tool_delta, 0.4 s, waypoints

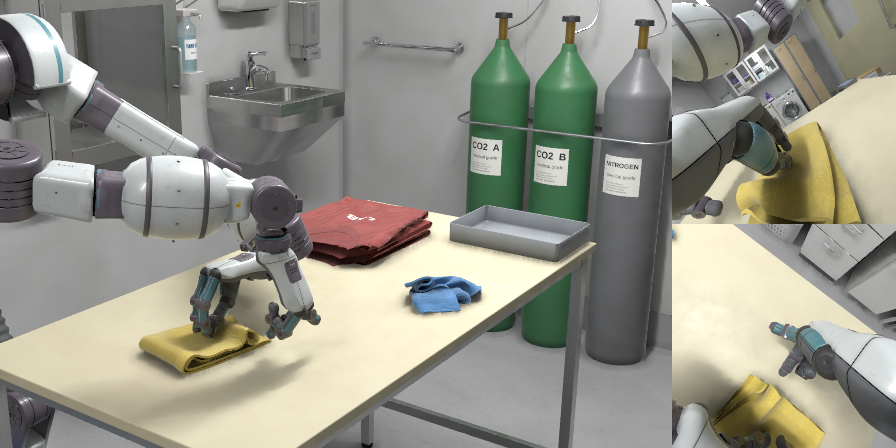R -126 701 1649, -46 82 33, 67 57 -48, 0, tips 81 108 104, 24 72 157, 8 54 93. L -246 717 1685, -33 85 -42, 52 53 67, 4, tips 21 -46 154, 30 -70 154, 6 -71 155. Base. Camera 764, 0 29 96, 100 0 0

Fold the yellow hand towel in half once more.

R500500500t453445493i500501499m500500500 L500504510500500500499t501499499i500500500m500501500 B500500500
